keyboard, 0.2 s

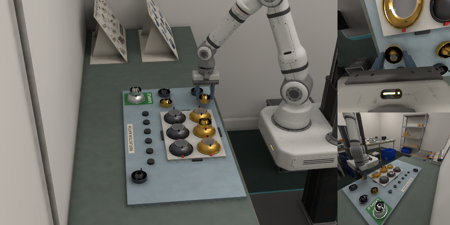R 158 1108 1833, 0 100 0, -100 0 -5, 51. Base. Camera 1166, 0 54 84, 100 0 0

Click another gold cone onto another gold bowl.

> a5 r21 s34 q1 x7
